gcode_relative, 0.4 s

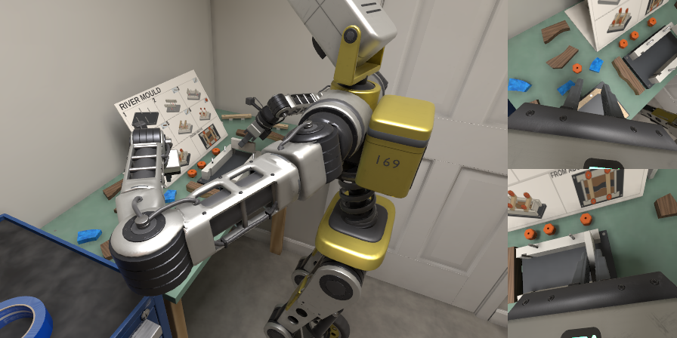R 420 -176 80, 61 5 -79, 7 -100 0, 11. L 448 213 147, 41 -42 -81, -71 -70 0, 35. Base. Camera -71 671 614, 39 -74 -55, -88 -48 2

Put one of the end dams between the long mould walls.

T1 G91 G1 X0.3 Y0.5 Z-7.7 A-0.2 B0.4 C0.0 S0.4
